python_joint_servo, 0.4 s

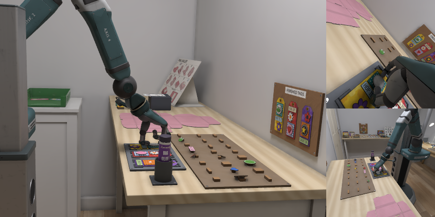R joints 76 31 126 -14 -1, 192 -478 3, -1 0 -100, 25 -97 0, 18, tips 17 23 107, 17 68 108, 7 44 66. Torso joints 595. Base. Camera -996 -297 343, 97 -17 -17, -16 -99 4
arm.servo_j([1.331, 0.547, 2.191, -0.245, -0.017])
arm.gripper.move(0.018)
arm.move_thumb(0.017, 0.023, 0.107)
arm.move_index(0.017, 0.068, 0.108)
arm.move_middle(0.007, 0.044, 0.066)
torso.move(0.595)
base.move(0.000, 0.000, 0.000)

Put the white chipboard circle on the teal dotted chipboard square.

arm.servo_j([1.331, 0.553, 2.191, -0.251, -0.017])
arm.gripper.move(0.022)
arm.move_thumb(0.017, 0.019, 0.107)
arm.move_index(0.017, 0.071, 0.108)
arm.move_middle(0.007, 0.044, 0.067)
